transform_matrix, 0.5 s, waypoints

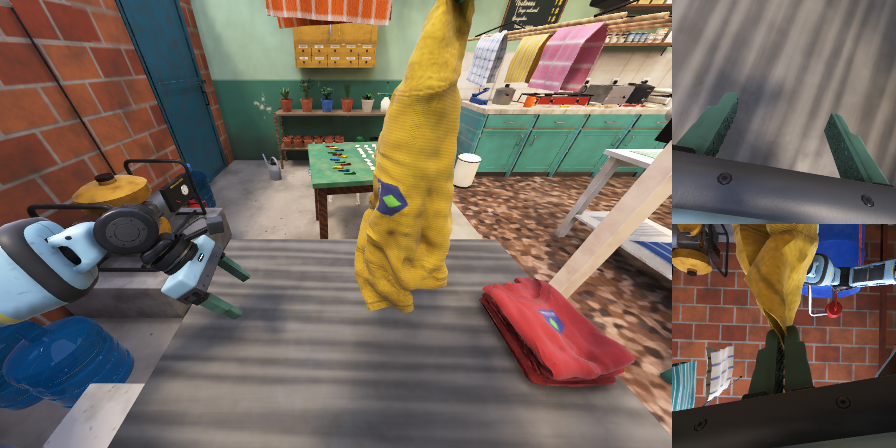R 528 -127 594, 0 86 -51, -97 -13 -23, 4. L 490 197 153, 6 -54 -84, -99 -14 2, 79. Base. Head 0 36. Camera 207 0 531, 81 0 -59, 0 -100 0
right matrix: 0.261 -0.965 0.004 0.528 -0.490 -0.129 0.862 -0.127 -0.832 -0.227 -0.507 0.594; gripper: 0.004
left matrix: 0.131 -0.989 0.063 0.490 -0.826 -0.145 -0.545 0.197 0.548 0.019 -0.836 0.153; gripper: 0.079
base: 0.000 0.000 0.000
head: 0.001 0.630

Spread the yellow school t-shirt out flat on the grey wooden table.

right matrix: 0.260 -0.966 0.004 0.527 -0.490 -0.129 0.862 -0.127 -0.832 -0.226 -0.506 0.594; gripper: 0.006
left matrix: 0.019 -1.000 0.013 0.506 -0.672 -0.023 -0.740 0.139 0.741 0.006 -0.672 0.131
